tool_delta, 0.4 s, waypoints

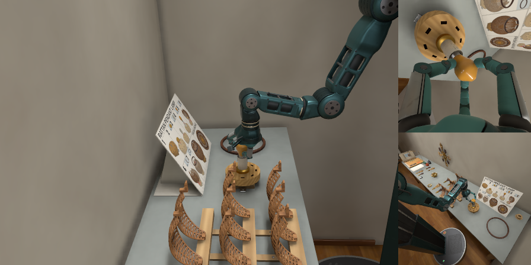R 113 691 1262, -14 78 61, -18 -63 76, 40, tips 0 -27 151, 25 15 151, -25 14 151. Base. Camera 855, -3 44 90, 100 7 0

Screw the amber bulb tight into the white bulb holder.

R505502502500433583485t500512496i479491491m520490491 B500500500
